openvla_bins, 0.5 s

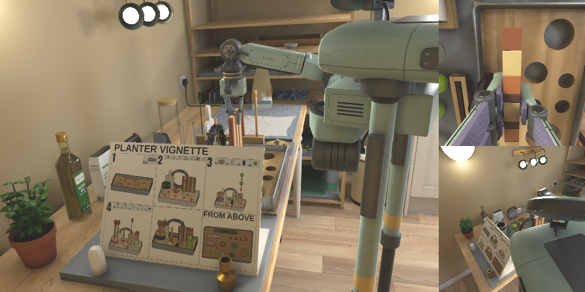R 57 -97 1334, 7 93 37, 96 4 -28, 13. Base. Camera 625, -7 -93 -37

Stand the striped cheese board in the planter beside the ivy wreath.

129 143 133 128 128 128 1 128 128 128
